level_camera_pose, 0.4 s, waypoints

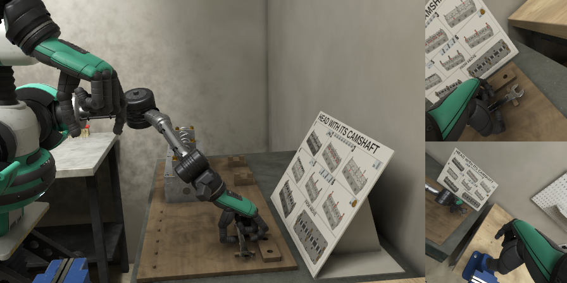R -181 126 588, 0 100 0, 100 0 7, 30, tips 15 16 125, 15 78 126, 6 44 74, -10 40 66, -22 39 59. L 49 474 840, 1 100 0, -100 1 -7, 19, tips 17 -24 106, 17 -72 108, 6 -43 74, -10 -41 66, -21 -39 59. Base. Camera 1341, -1 26 97, 100 5 0
R455531397500600500600500507030t500500500i500500500m500500500r500500500l500500500 L512619460501600500400501493019t500500500i500500500m500500500r500500500l500500500 B500500500

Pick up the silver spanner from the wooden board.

L512606460507600500401507493018i500501500r500501500
